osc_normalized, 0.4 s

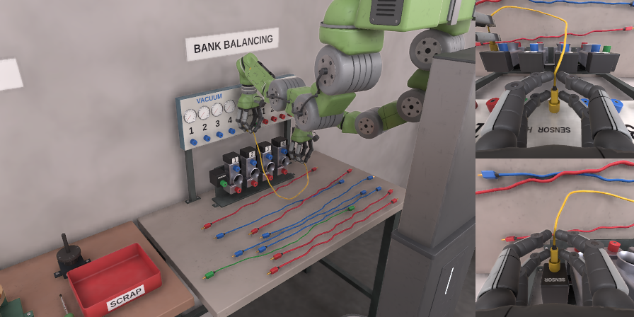R 543 -154 896, -1 1 -100, -1 100 1, 4, tips 19 -11 145, 18 8 145, -18 13 146, -18 -15 146. L 638 46 1059, -2 0 -100, 2 100 0, 3, tips 18 10 145, 18 -9 145, -18 -14 146, -18 14 146. Base. Camera -446 889 1590, 73 -52 -43, -59 -81 -3

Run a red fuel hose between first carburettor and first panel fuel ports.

[-0.051, 0.000, 0.038, 0.001, 0.003, -0.014, 0.62, 0.000, 0.000, 0.000, 0.000, 0.002, -0.007, 0.000, 0.011, -0.002, 0.000, -0.009, -0.001, -0.095, -0.001, 0.057, 0.001, 0.004, 0.014, 0.62, 0.000, 0.001, -0.003, 0.000, -0.006, -0.004, 0.000, 0.000, -0.008, 0.000, 0.003, -0.004, 0.000, 0.000, 0.000]
